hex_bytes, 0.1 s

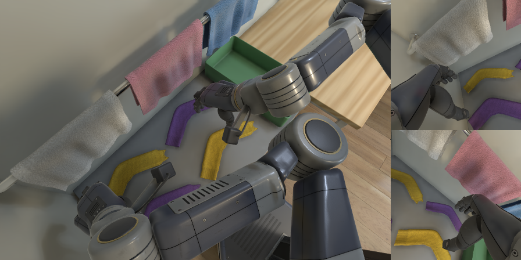R 36 502 252, 0 100 0, -79 0 61, 80, tips 15 -1 124, 21 94 125, 4 94 125, -12 95 122, -28 96 107. L -171 472 34, 0 100 0, 86 0 -51, 79, tips 15 0 125, 21 -94 125, 4 -94 125, -12 -95 121, -28 -96 106. Camera 775, -2 92 40, 100 3 0

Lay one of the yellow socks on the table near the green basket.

8038008088008008002D17FE80E8008008008008007EE80080080080080D7F47FF7FD8008128008008002CB7FE8097F48008008008008008008018108007FC7F57F2
